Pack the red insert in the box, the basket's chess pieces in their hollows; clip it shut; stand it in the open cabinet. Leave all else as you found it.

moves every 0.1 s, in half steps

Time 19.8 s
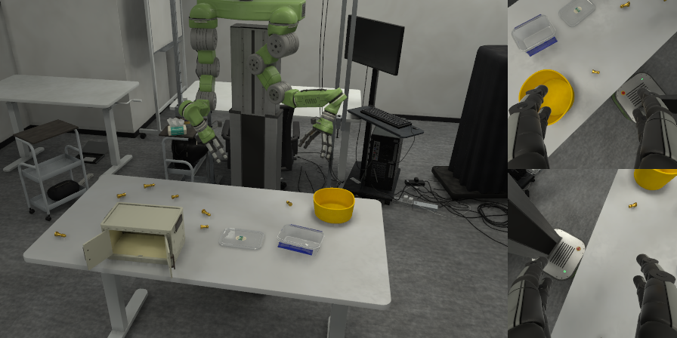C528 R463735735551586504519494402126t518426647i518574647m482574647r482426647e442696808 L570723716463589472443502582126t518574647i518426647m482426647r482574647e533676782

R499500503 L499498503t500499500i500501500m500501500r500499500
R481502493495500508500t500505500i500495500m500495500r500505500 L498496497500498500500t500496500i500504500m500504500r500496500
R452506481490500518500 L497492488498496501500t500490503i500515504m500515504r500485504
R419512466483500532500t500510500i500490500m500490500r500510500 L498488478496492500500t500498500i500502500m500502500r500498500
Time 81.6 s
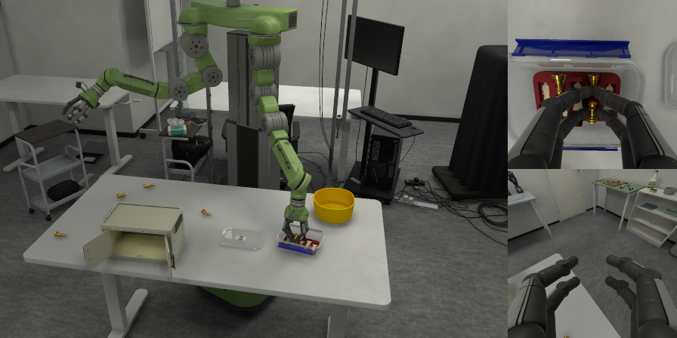C528 R301684721436554445435500576040t518472647i518528646m482528647r482472646e412671779 L543776625496599491408500539000t518506646i518493646m482489647r482512647e524683698

L502502506
Lt500501499i500501499m500503498r500497498
Lt500506500i500495500m500498499r500501499
Lt500509501i500491501m500495500r500504500
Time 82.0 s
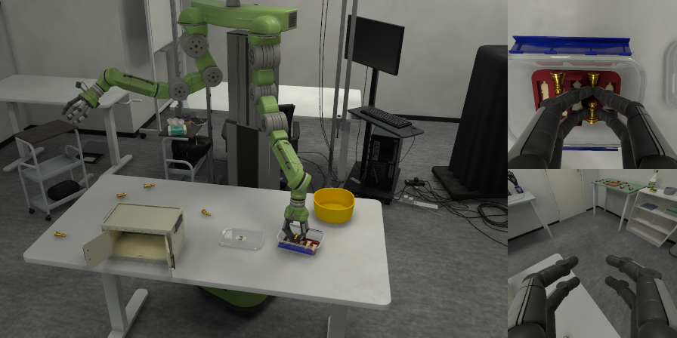C528 R301684721436554445435500576040t518472647i518528646m482528647r482472646e412671779 L543777626496599491408500539000t518507646i518493646m482489647r482512647e524684699

Lt500508501m500495500r500504500
hold
Lt500502500
hold
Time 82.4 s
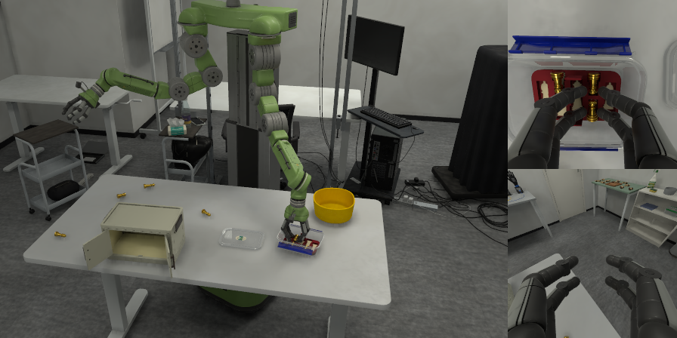C528 R301684721436554445435500576040t518472647i518528646m482528647r482472646e412671779 L543777626496599491408500539015t518516647i518484647m482484646r482516646e524684699

hold
hold
Lr500501501
hold
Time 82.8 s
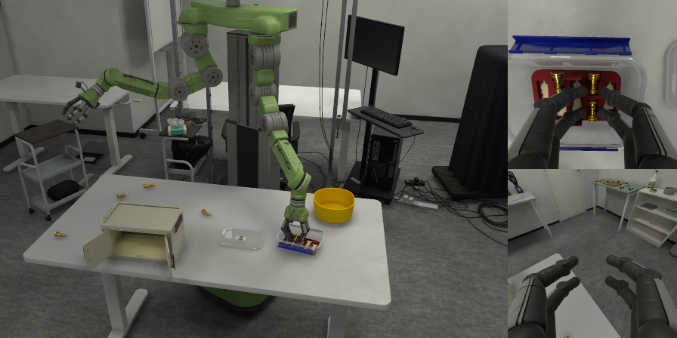C528 R301684721436554445435500576040t518472647i518528646m482528647r482472646e412671779 L543777626496599491408500539016t518516647i518484647m482484646r482516646e524684699

hold
hold
hold
hold
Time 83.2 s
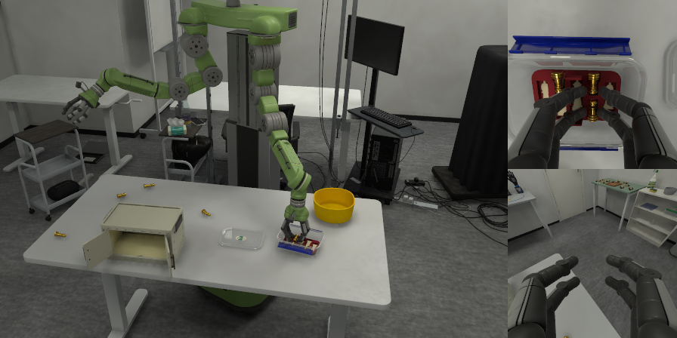C528 R301684721436554445435500576040t518472647i518528646m482528647r482472646e412671779 L543777626496599491408500539016t518516647i518484647m482484646r482516647e524684699

hold
hold
Lr500502500
hold
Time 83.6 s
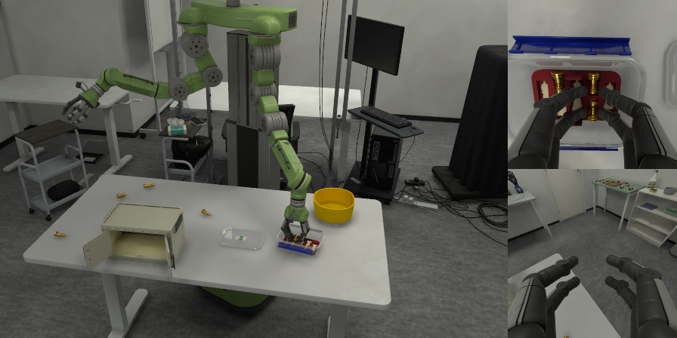C528 R301684721436554445435500576040t518472647i518528646m482528647r482472646e412671779 L543777626496599491408500539016t518516647i518484647m482484646r482516647e524684699

hold
hold
Lr500501501
hold
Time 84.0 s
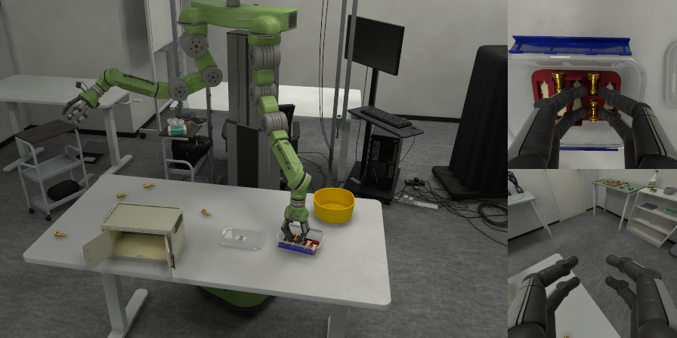C528 R301684721436554445435500576040t518472647i518528646m482528647r482472646e412671779 L543777626496599491408500539016t518516647i518484647m482484646r482517646e524684699

hold
hold
hold
hold
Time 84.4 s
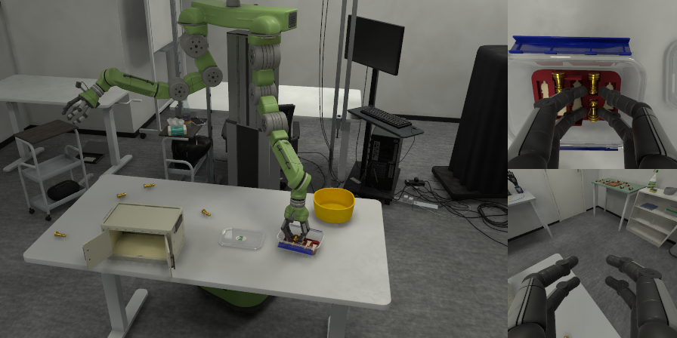C528 R301684721436554445435500576040t518472647i518528646m482528647r482472646e412671779 L543777626496599491408500539016t518516647i518484647m482484646r482516647e524684699

L501486502
L499466503
L498438504
L493422507500504500500t500502500i500498500m500499500
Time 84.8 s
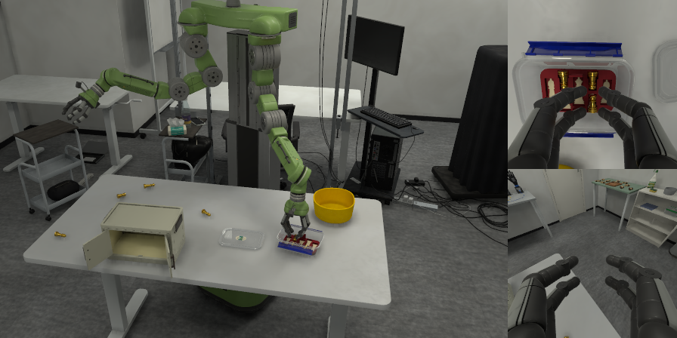C528 R301684721436554445435500576040t518472647i518528646m482528647r482472646e412671779 L543769626496599490408500539016t518516647i518484647m482484646r482517647e523682701

L476428515500532496500r500500499
L460446523498564489500t500503500i500498500m500498500r500502499
L448460531499582487500i500498500
L445466528499584487500i500498500m500498500
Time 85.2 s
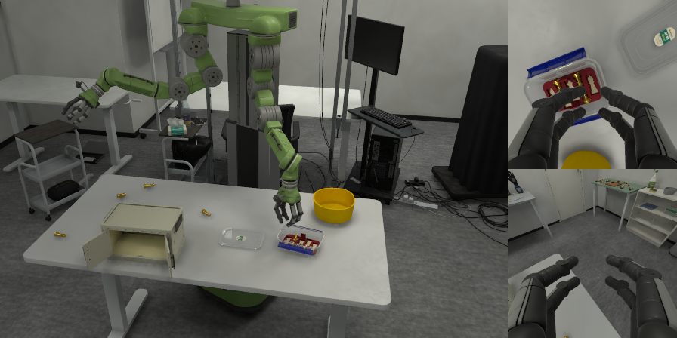C528 R301684721436554445435500576040t518472647i518528646m482528647r482472646e412671779 L535758630500599490433507574021t518519647i518482647m482482646r482518646e519680709

L442472525499586487500
L442480518500586488500
L444488512501586487500
L444492505501584487500
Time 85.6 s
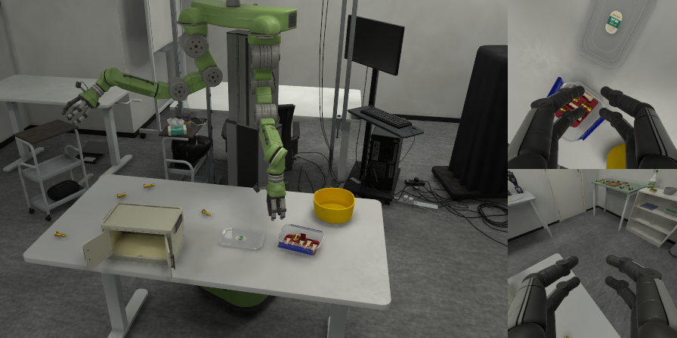C528 R301684721436554445435500576040t518472647i518528646m482528647r482472646e412671779 L523754633503599489488512599023t518519647i518481647m482481646r482519646e515681716

L442496506503584486500
L441498504502584485500
L441500504502584485500
L440500507501584487500
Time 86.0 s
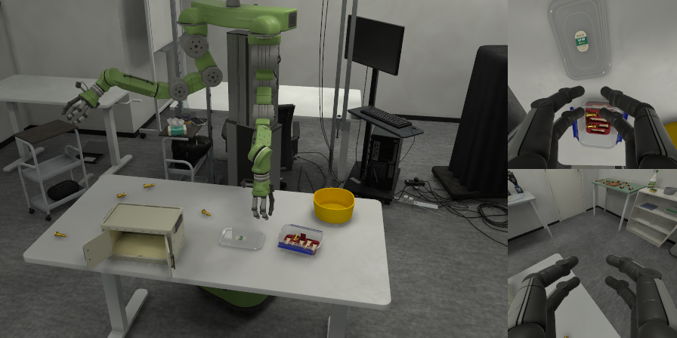C528 R301684721436554445435500576040t518472647i518528646m482528647r482472646e412671779 L512754634507599488540509591023t518519647i518480647m482481646r482519646e513682718

L438498511503584486500
L433498514505582485500
L429500519506582484500
L429500522509582485500
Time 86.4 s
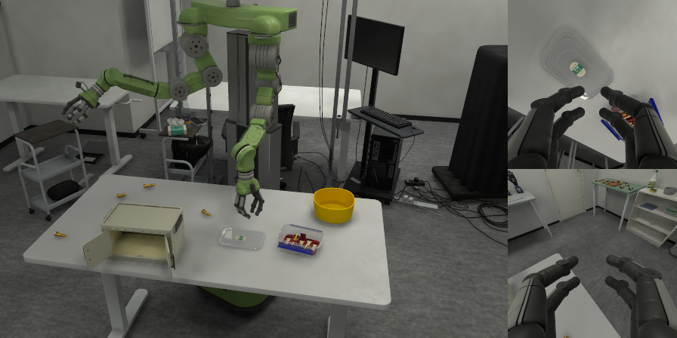C528 R301684721436554445435500576040t518472647i518528646m482528647r482472646e412671779 L497754637510598486588497547023t518519647i518480647m482481646r482519646e511683720

L429500526509582485500
L427498527508584483500
L431500532508584483500
L432498534509582485500
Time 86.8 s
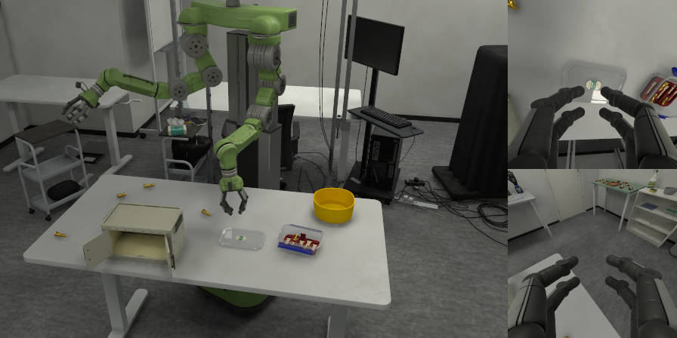C528 R301684721436554445435500576040t518472647i518528646m482528647r482472646e412671779 L482754643514598485598484490023t518519647i518480647m482481646r482519646e509683720

L437500538509582485500
L439500541511582484500
L444500545513582482500
L445500547514582481500
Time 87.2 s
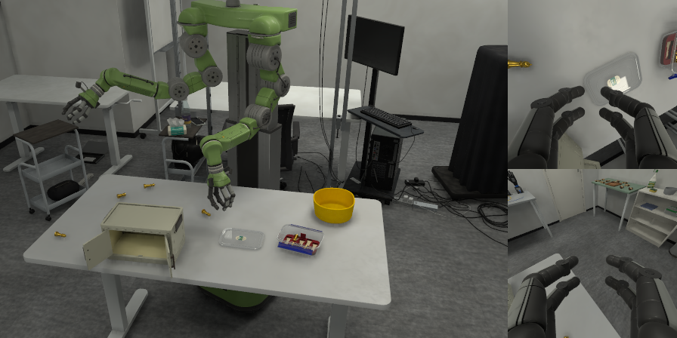C528 R301684721436554445435500576040t518472647i518528646m482528647r482472646e412671779 L469754651517597483573476436023t518519647i518480647m482481646r482519646e507684721

L447500551514582481500
L449500554514580481500
L455506555514580481500
L456514554514580481500
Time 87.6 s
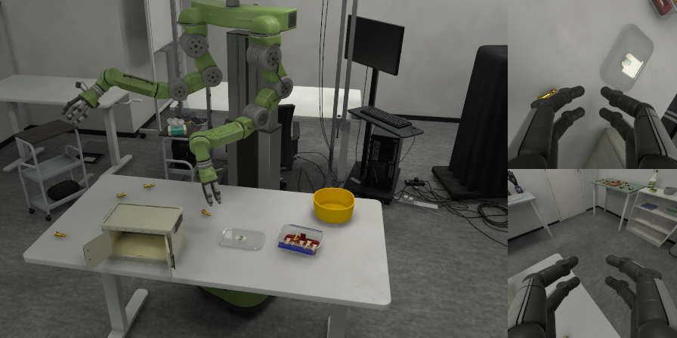C528 R301684721436554445435500576040t518472647i518528646m482528647r482472646e412671779 L459755662521596481522477405023t518519647i518480647m482481646r482519646e505684722

L462524555517580482500
L464534556519580481500
L472544556519580481500
L475550554518578479500
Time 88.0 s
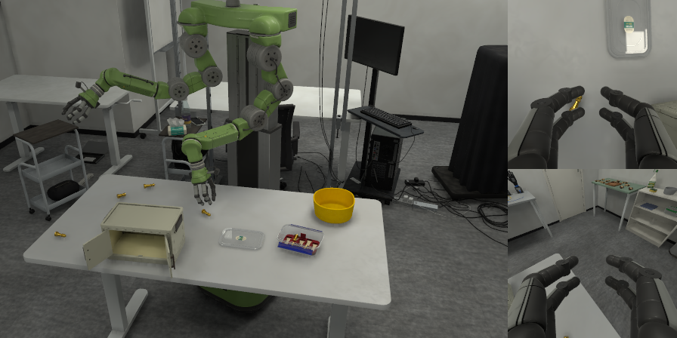C528 R301684721436554445435500576040t518472647i518528646m482528647r482472646e412671779 L452762673524595480465490407023t518519647i518480647m482481646r482519646e503686723

L482546547515568483500
L486536537513554487500
L494522520508530495500
hold
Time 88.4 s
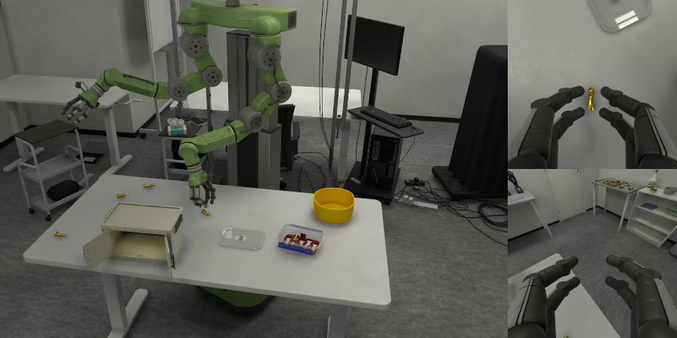C528 R301684721436554445435500576040t518472647i518528646m482528647r482472646e412671779 L449769679525594479437500423023t518519647i518480647m482481646r482519646e500688723

L503500501
hold
L501498502500500500500
hold
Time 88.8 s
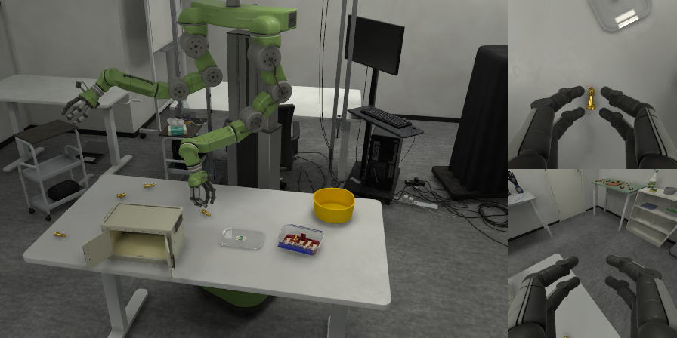C528 R301684721436554445435500576040t518472647i518528646m482528647r482472646e412671779 L449769679525595480437500423023t518519647i518480647m482481646r482519646e501688723

hold
hold
L511526495
L518552491
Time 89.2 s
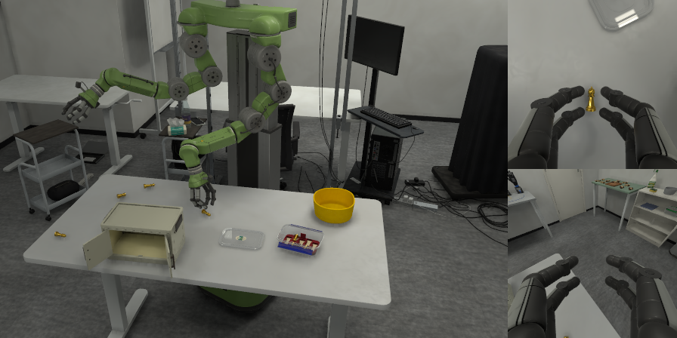C528 R301684721436554445435500576040t518472647i518528646m482528647r482472646e412671779 L450772679526595480437501423023t518519647i518480647m482481646r482519646e500689723

L520556490
L512540492
L507520496
L506508501498502501500
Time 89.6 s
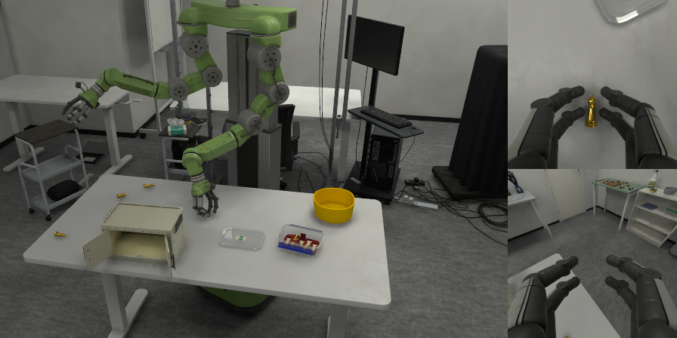C528 R301684721436554445435500576040t518472647i518528646m482528647r482472646e412671779 L452779677525595480437500423023t518519647i518480647m482481646r482519646e500691722

hold
Lt500497500i500503500m500502501r500498501
Lt500495500i500506500m500504501r500496501
Lt500495500m500504500r500496500
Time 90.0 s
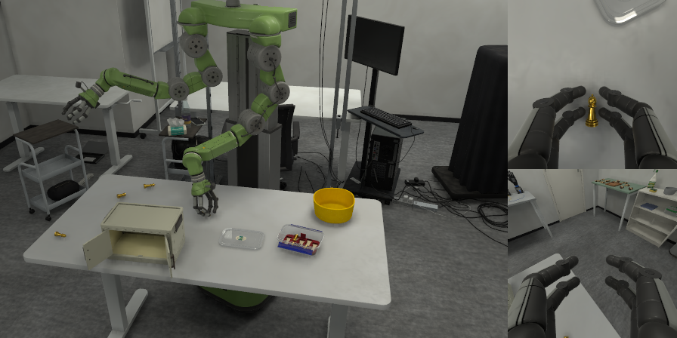C528 R301684721436554445435500576040t518472647i518528646m482528647r482472646e412671779 L452779677525595479436500423016t518516647i518484647m482482647r482517647e500691723

Lt500495500i500506500m500506500r500494500
L502500499t500495500i500506500m500506500r500494500
Lt500495500i500506500m500505500
Lt500495500i500506500m500506500r500494500
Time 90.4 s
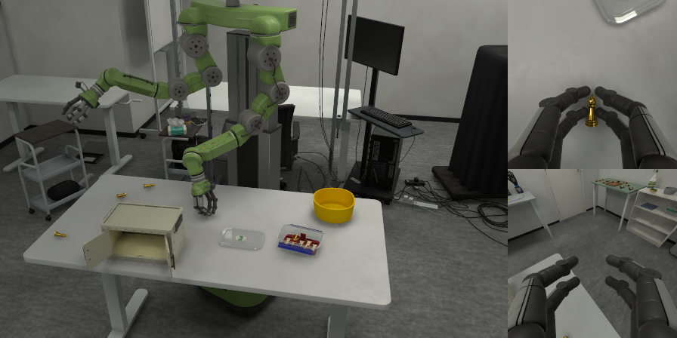C528 R301684721436554445435500576040t518472647i518528646m482528647r482472646e412671779 L452779677525595479436500423005t518510647i518489647m482487647r482512647e500691723

Lt500495500i500506500m500501500r500499500
Lt500497500i500503499m500503499r500497499
Lt500497498i500506497m500508496r500492496
Lt500493495i500512493m500515493r500485493
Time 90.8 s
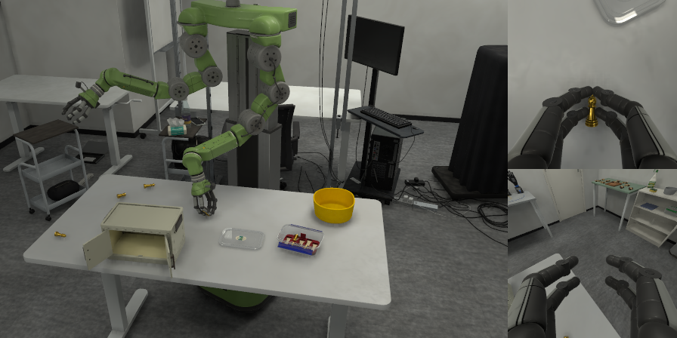C528 R301684721436554445435500576040t518472647i518528646m482528647r482472646e412671779 L452779677525595479436500423000t518507646i518494646m482488647r482511647e500691723

Lt500493496
Lt500499500i500503499m500506498r500493498
L503498501t500499500m500506498r500494498
L503486501t500499499i500502499
L503468498498496501500
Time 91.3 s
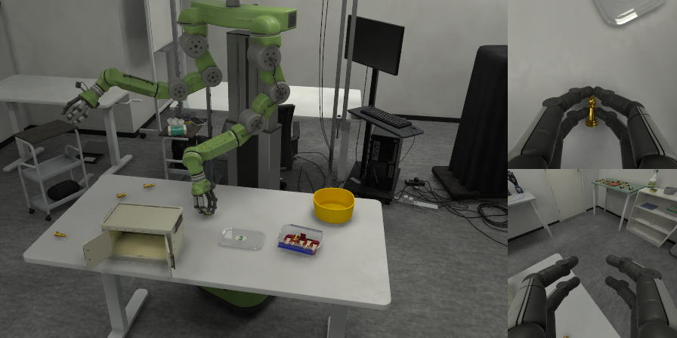C528 R301684721436554445435500576040t518472647i518528646m482528647r482472646e412671779 L452779677525595479436500423000t518507646i518494646m482488647r482511647e501691723

L510442486493480504500
Re500498500 L519424471486460511500e523490507
L530412457479440516500i500503499e526486507
L537410446475428516500e519486504
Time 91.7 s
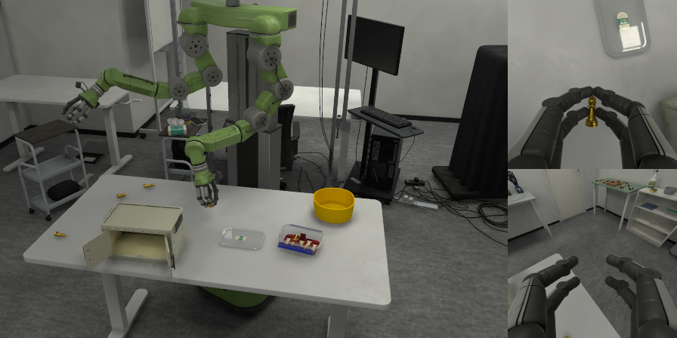C528 R301684721436554445435500576040t518472647i518528646m482528647r482472646e412671780 L456762671524594476464486408000t518508646i518494646m482488647r482511647e505689725

L544418439473422517500e513486501
Re497510499 L549434436472420520500e510488501
L549452436472420523500
L548470441472422523500
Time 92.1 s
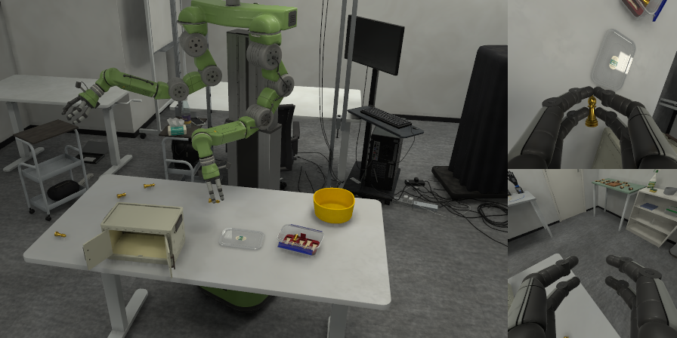C528 R301684721436554445435500576040t518472647i518528646m482528647r482472646e412671779 L465750658524593472521467408000t518508646i518494646m482488647r482511647e509686725

L549484440472422523500
L554492440472422523500
L558496439471424525500
L559498441471424525500
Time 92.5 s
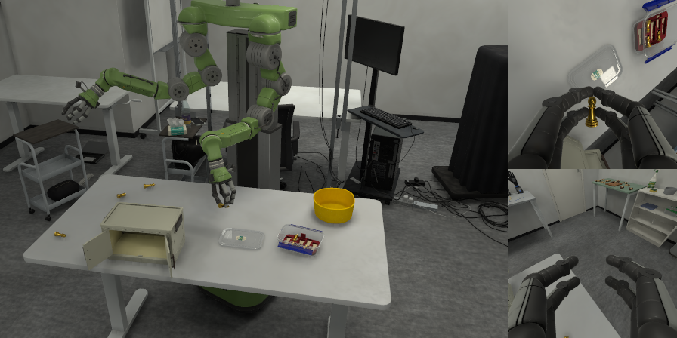C528 R301684721436554445435500576040t518472647i518528646m482528647r482472646e412671779 L476748645524592468570461441000t518508646i518494646m482488647r482511647e510686725

L565500442470422527500
L567500445471424528500
L575500447472424530500
L578498451470426531500
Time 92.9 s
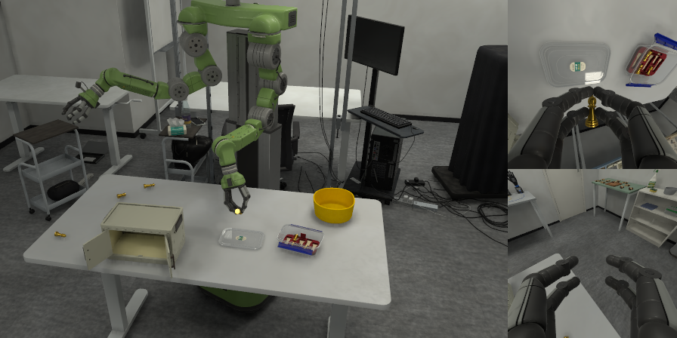C528 R301684721436554445435500576040t518472647i518528646m482528647r482472646e412671779 L491749634525590464596471494000t518508646i518494646m482488647r482511647e511687724

L583498452470426531500
L584500456471426533500
L585500458471426533500
L586498460471426533500
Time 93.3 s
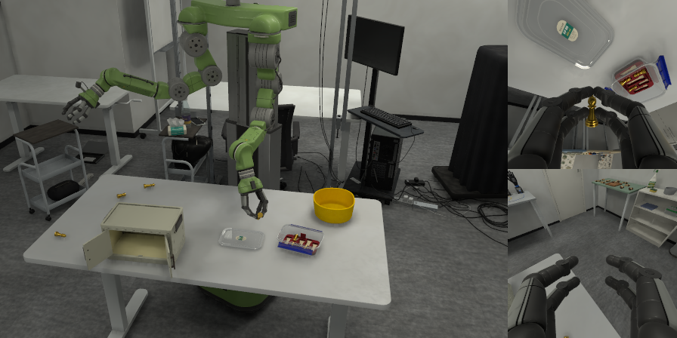C528 R301684721436554445435500576040t518472647i518528646m482528647r482472646e412671779 L507749624525588459588497548000t518508646i518494646m482488647r482511647e512688724

L584498465471426533500
L583500471470426535500
L580500477470428535500
L578498481470428538500
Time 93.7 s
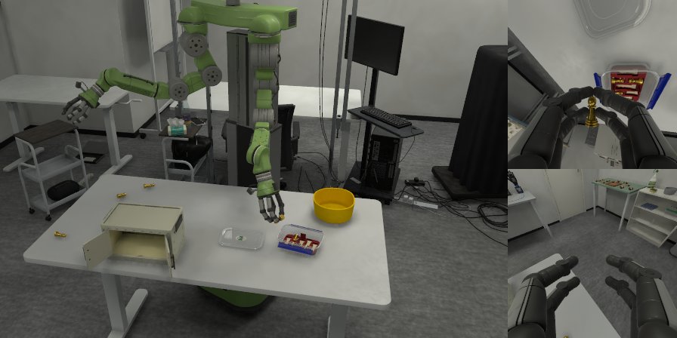C528 R301684721436554445435500576040t518472647i518528646m482528647r482472646e412671779 L524749618525586455550529582000t518508646i518494646m482488647r482511647e513688723

L577498487471430540500
L578500488471430540500
L577504491470430538500
L575510495472430537500
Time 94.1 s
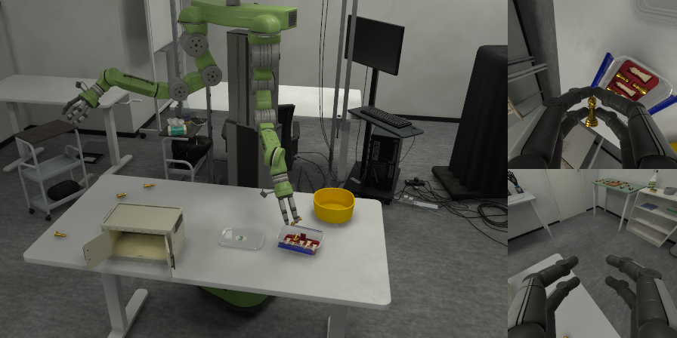C528 R301684721436554445435500576040t518472647i518528646m482528647r482472646e412671779 L538749616525583450502551586000t518508646i518494646m482488647r482511647e514689723

L572520497472430542500
L565530499471430544500
L562540503471432544500
L558544506472434542500
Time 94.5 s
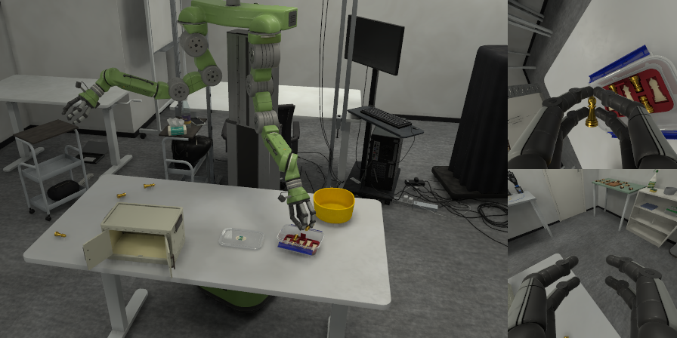C528 R301684721436554445435500576040t518472647i518528646m482528647r482472646e412671779 L553756615525580446441557557000t518508646i518494646m482488647r482511647e516691722

L549540507476444537500
L537532505481456529500
L521520503489474516500
hold
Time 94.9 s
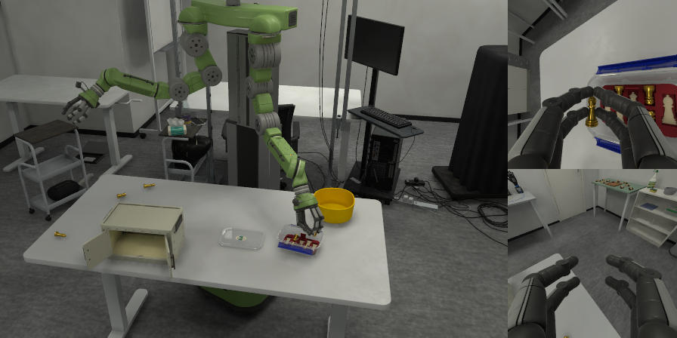C528 R301684721436554445435500576040t518472647i518528646m482528647r482472646e412671779 L560762615526579444419549532000t518508646i518494646m482488647r482511647e517692720

hold
hold
hold
L498516501500504500500
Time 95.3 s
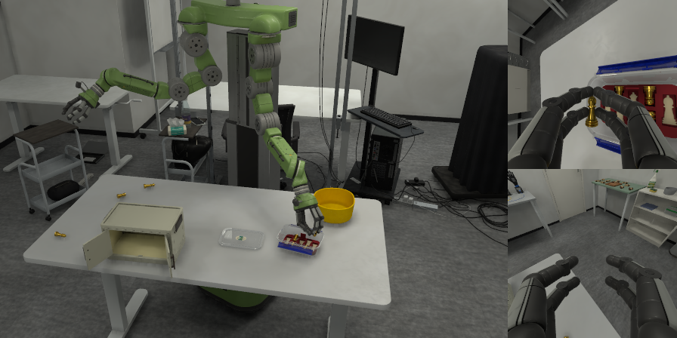C528 R301684721436554445435500576040t518472647i518528646m482528647r482472646e412671779 L560762615526579444420550533000t518508646i518494646m482488647r482511647e517692720

L496536500500508500500
L496552500
L498552501
L499540503
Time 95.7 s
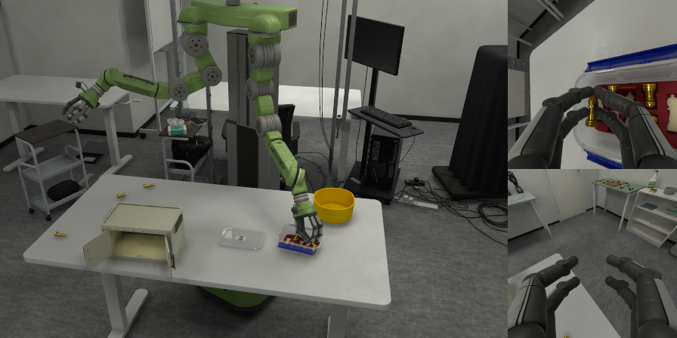C528 R301684721436554445435500576040t518472647i518528646m482528647r482472646e412671779 L559772615524579443421550535000t518508646i518494646m482488647r482511647e518693718

L500524504
L502508503
L503502505
Lt500501500i500500499m500504498r500496498
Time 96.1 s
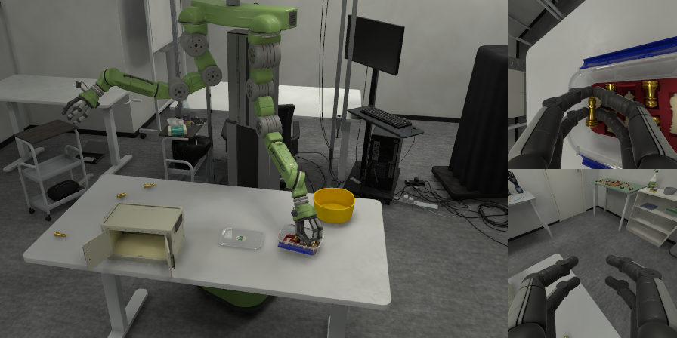C528 R301684721436554445435500576040t518472647i518528646m482528647r482472646e412671779 L559774616524579443421550535000t518508646i518494646m482488647r482511647e518694717

Lt500505500i500494500m500499499r500501499
Lt500508501i500490501m500496500r500504500
Lm500496500r500504500
Lm500495501r500504500
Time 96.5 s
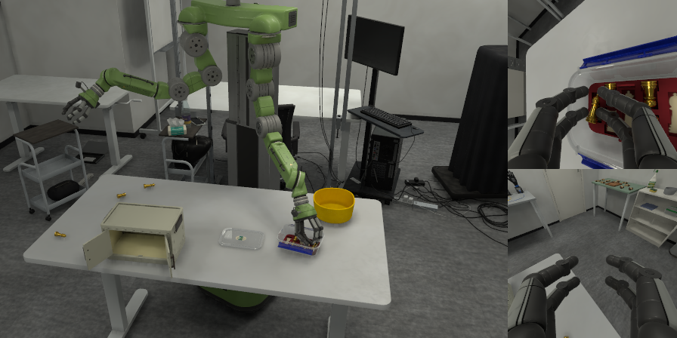C528 R301684721436554445435500576040t518472647i518528646m482528647r482472646e412671779 L559774616524579443421550535014t518515647i518486647m482486646r482515647e518694717

Lm500495500r500504499
Lr500503500
Lm500496500
hold
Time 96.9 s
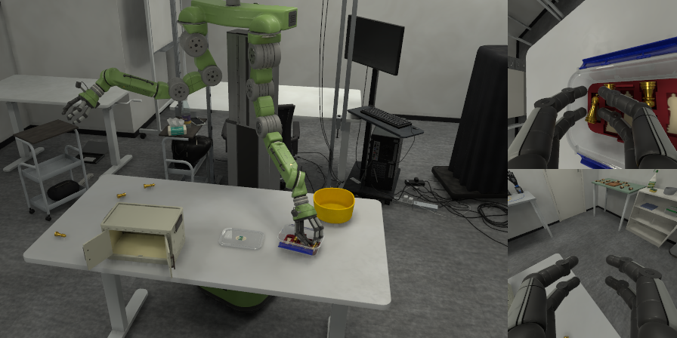C528 R301684721436554445435500576040t518472647i518528646m482528647r482472646e412671779 L559774616524579443421550535016t518516647i518484647m482483646r482517647e518694717

Lm500497501
Lm500498501
hold
Lr500499500
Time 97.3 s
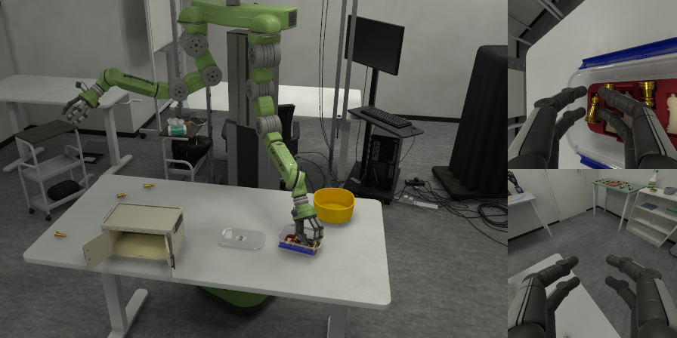C528 R301684721436554445435500576040t518472647i518528646m482528647r482472646e412671779 L559774616524579443421550535016t518516647i518484647m482483647r482517647e518694717

Lm500499501
Lt500501500i500498500m500498501r500501500
L506498501r500501500
L511498502t500501500m500499500
L511500502
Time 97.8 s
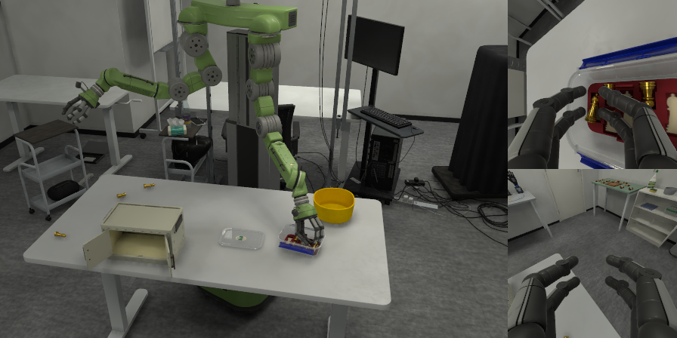C528 R301684721436554445435500576040t518472647i518528646m482528647r482472646e412671779 L560774616524579443421550535018t518517647i518483647m482482647r482518647e518694717

L508504502
Lr500499500
L501504502
Lt500497500i500503500m500502500r500498500
